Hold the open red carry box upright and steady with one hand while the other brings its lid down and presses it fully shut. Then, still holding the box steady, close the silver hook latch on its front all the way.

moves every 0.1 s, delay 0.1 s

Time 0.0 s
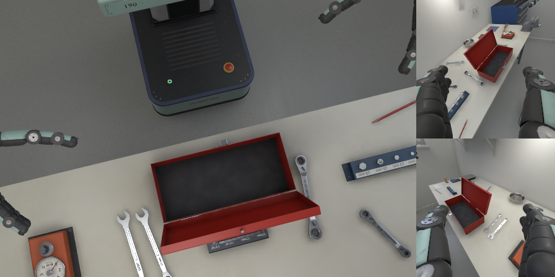C580 R422677261583537459453506412152t500408677i515590678m485590678e388593352 L580668330449549430424513564152t500592677i515409678m485409678e581573434

hold
Lt500502499i500498499m500498499
Lt500510494i500490495m500490495
Lt500520487i500480489m500480489
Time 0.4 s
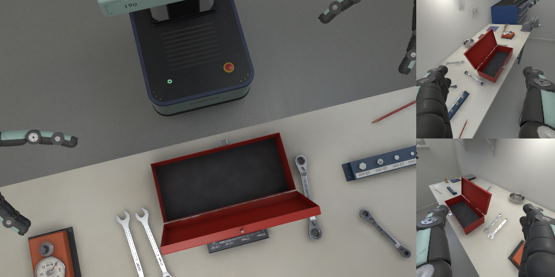C580 R422677261583537459453506412152t500408677i515590678m485590678e388593352 L580668330449549430424513564152t500593676i515408677m485408677e581573434

Lt500523483i500479486m500479486
Lt500518486i500482487m500482487
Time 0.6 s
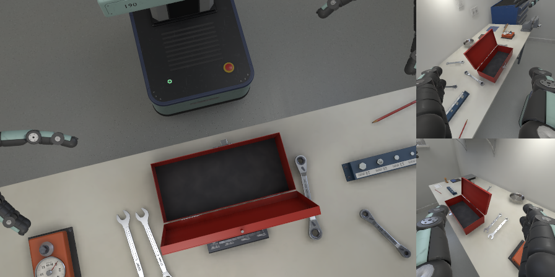C580 R422677261583537459453506412152t500408677i515590678m485590678e388593352 L580668330449549430424513564152t500607668i515395671m485395671e581573434

Lt500510491
Lt500503497
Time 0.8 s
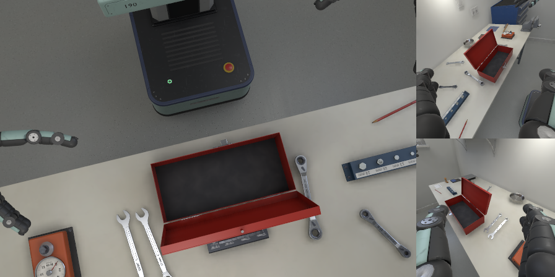C580 R422677261583537459453506412152t500408677i515590678m485590678e388593352 L580668330449549430424513564152t500618658i515385663m485385663e581573434

Lt500500499
Lt500497502
R508501499500498502500 L499505496501502500500t500493506i500504502m500504502
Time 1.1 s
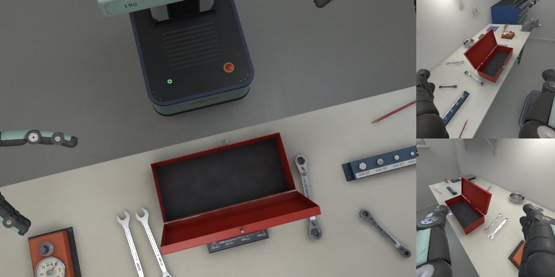C580 R422677261583537459453506412152t500408677i515590678m485590678e388593352 L580668330449549430424513564152t500619657i515382661m485382661e581573434

R521502496500495504500 L498514489501504499500t500495505i500505503m500505503
R536503493500492507500 L497524481502506499500t500496504i500505502m500505502
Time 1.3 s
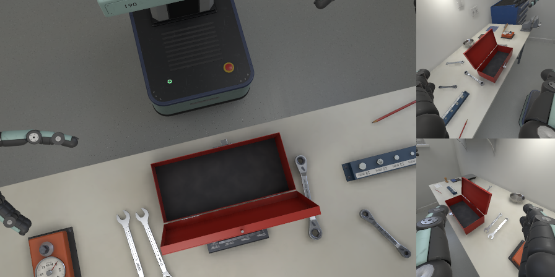C580 R423677261583538459454506411152t500408677i515590678m485590678e388593352 L579669330448550430425513565152t500616659i515383661m485383661e582573433

R547504492500491509500 L496531475503508499500t500499501i500501500m500501500
R552505492499492510500 L496534473504510499500t500493505i500504503m500504503
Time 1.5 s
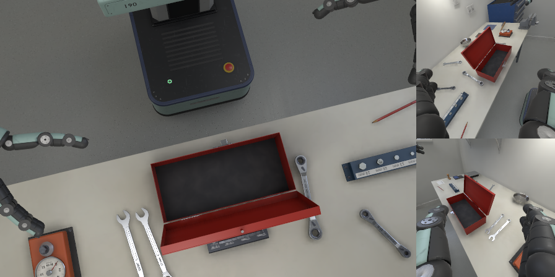C580 R430678259584542464459504409152t500408677i515590678m485590678e391592350 L579674326446551433428513568152t500614662i515387663m485387663e586575427

R553506492499494510500 L496536474504510498500t500499500i500502501m500502501
R553507492498498510500 L495536475503509498500i500502501m500502501
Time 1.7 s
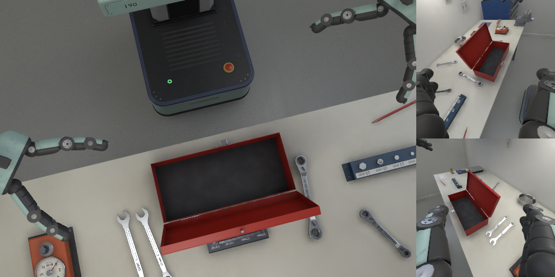C580 R441680258582547469465500406152t500408677i515590678m485590678e395592348 L578681320441553439434511574152t500612663i515388663m485388663e592580418

R553508493498500510500 L495536475503508498500t500502498
R553508494498503510500 L496536475503508498500
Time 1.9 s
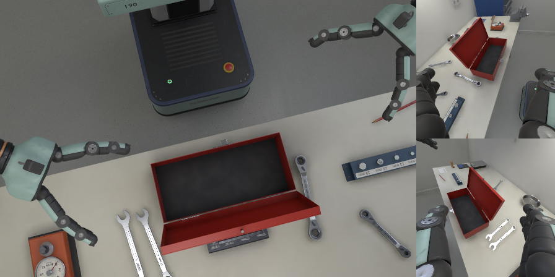C580 R452681256580553471467497406152t500408677i515590678m485590678e400590347 L576689315438556445440510579152t500611663i515390665m485390665e597585409

R553509494497506510500 L496536475503508498500
R552509494497508510500 L495537476503508498500
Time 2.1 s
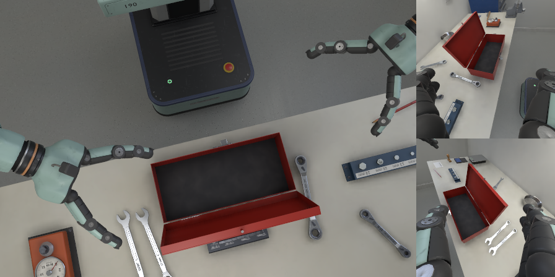C580 R464683254575558469466493406152t500408677i515590678m485590678e406589346 L575697310435558451445509583152t500612663i515390664m485390664e601591400

R552510494497510510500 L495537477503508498500
R552511494498513510500 L496537477503508499500
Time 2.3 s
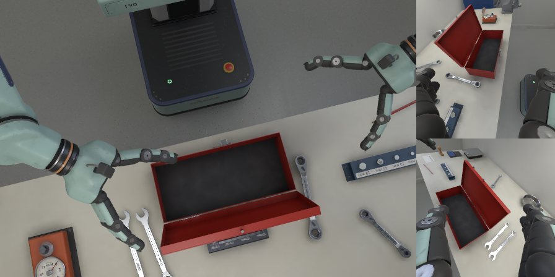C580 R475686253569563464462489408152t500408677i515590678m485590678e412587346 L574705305432559456451507587152t500612663i515390664m485390664e603597391

R550511494498515509500 L496536477503508499500
R547511495498516509500 L496536478503507498500
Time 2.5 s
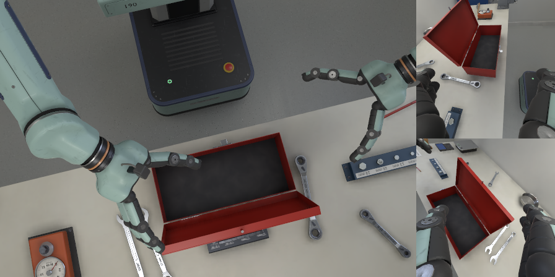C580 R486688251561567457455484412152t500408677i515590678m485590678e419586345 L573713300430561462457506590152t500612663i515390664m485390664e604605382

R543511496498517509500 L495537478502507498500
R541510496499518508500 L495538478502507498500
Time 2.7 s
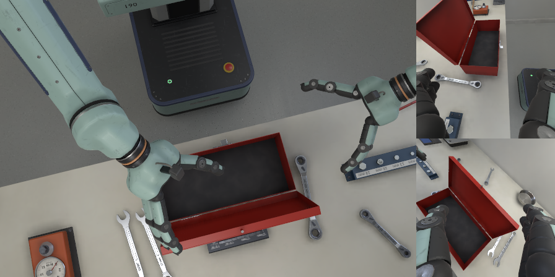C580 R496691249551570450446480418152t500408677i515590678m485590678e427586344 L572721295429562468462504592152t500612663i515390664m485390664e605612375

R539510495499518507500e552506498 L496539478503507498500
R536508495499517507500e546509497 L496535480502507498500
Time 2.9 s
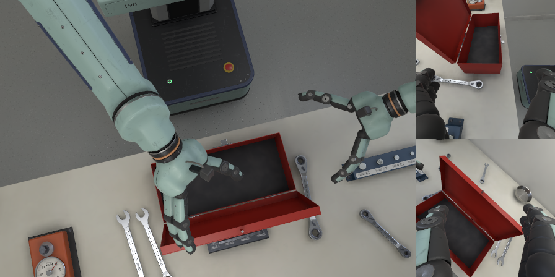C580 R504693248541572444438476425152t500408677i515590678m485590678e437586344 L571730290428564473468502595152t500612663i515390664m485390664e604621367

R527508497500514506500 L496528483502505499500
R517504498500510503500 L498518490501503499500
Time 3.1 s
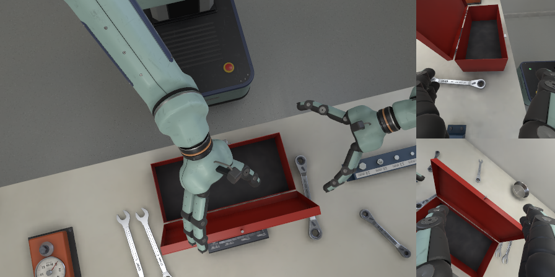C580 R512695247530573439430473434152t500408677i515590678m485590678e447588343 L570737286427565479473501596152t500612663i515390664m485390664e602630361

R508502500 L499508496
hold
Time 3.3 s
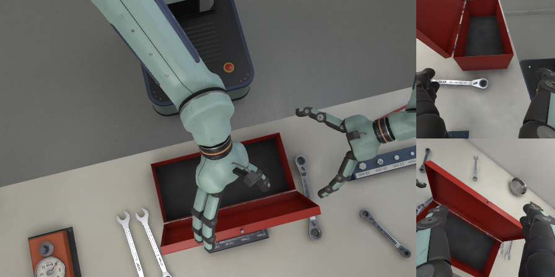C580 R516696247523574437426471439152t500408677i515590678m485590678e453589343 L570742284426565482476499597152t500612663i515390664m485390664e601635357

hold
hold
